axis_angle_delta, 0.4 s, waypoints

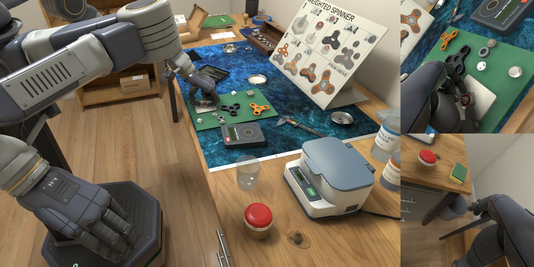R 267 -471 187, 0 0 -100, 94 -34 0, 96, tips 15 -12 123, 21 106 124, 4 106 125, -13 107 122, -28 104 102. L 488 103 11, 0 0 -100, -97 26 0, 13, tips 18 -27 106, 18 -67 107, 6 -43 72, -10 -39 62, -22 -40 56. Base. Camera 429 -732 594, 3 76 -65, 100 -9 -5

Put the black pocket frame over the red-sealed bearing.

right position: 0.0 0.0 0.0
left position: 0.1 0.0 1.1; thumb: 0.0 0.0 0.0; index: 0.0 0.1 0.0; middle: 0.0 0.0 0.1; ring: 0.0 0.0 0.3; little: 0.1 0.1 0.3
base: 0.0 0.0 0.0
